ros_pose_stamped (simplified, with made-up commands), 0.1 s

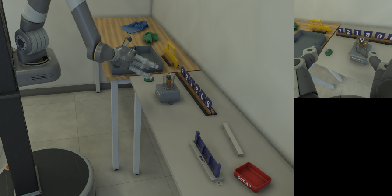R 549 -166 229, 88 29 -38, 22 -95 -20, 97, tips 0 -67 176, 30 125 157, 0 54 178, -30 125 157. Base. Camera -16 -1429 829, 37 77 -51, 91 -41 4
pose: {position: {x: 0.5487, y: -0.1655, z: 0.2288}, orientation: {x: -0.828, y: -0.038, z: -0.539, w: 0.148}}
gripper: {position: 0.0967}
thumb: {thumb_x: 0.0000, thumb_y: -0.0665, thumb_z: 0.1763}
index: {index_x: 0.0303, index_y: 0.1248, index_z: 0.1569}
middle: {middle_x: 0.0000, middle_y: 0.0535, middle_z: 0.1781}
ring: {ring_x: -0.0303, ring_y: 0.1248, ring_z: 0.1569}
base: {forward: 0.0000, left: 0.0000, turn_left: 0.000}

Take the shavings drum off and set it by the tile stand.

pose: {position: {x: 0.5832, y: -0.1751, z: 0.2099}, orientation: {x: -0.856, y: 0.006, z: -0.511, w: 0.077}}
gripper: {position: 0.0864}
thumb: {thumb_x: 0.0000, thumb_y: -0.0575, thumb_z: 0.1763}
index: {index_x: 0.0303, index_y: 0.1251, index_z: 0.1571}
middle: {middle_x: 0.0000, middle_y: 0.0509, middle_z: 0.1781}
ring: {ring_x: -0.0303, ring_y: 0.1251, ring_z: 0.1571}
